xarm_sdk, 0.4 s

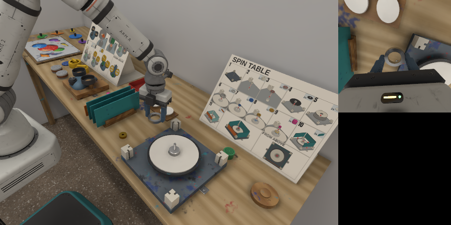R 448 -318 924, 0 1 -100, 16 -99 -1, 57. Base. Camera -61 -725 1443, 66 44 -61, 58 -81 4
arm.set_servo_cartesian([448.1, -317.7, 923.6, -179.7, 0.2, 9.0])
arm.set_gripper_position(442)
base.move(0.0, 0.0, 0.0)

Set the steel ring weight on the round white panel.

arm.set_servo_cartesian([404.0, -397.5, 960.3, -179.6, 0.2, -4.6])
arm.set_gripper_position(365)
base.move(0.1, 0.0, 0.0)
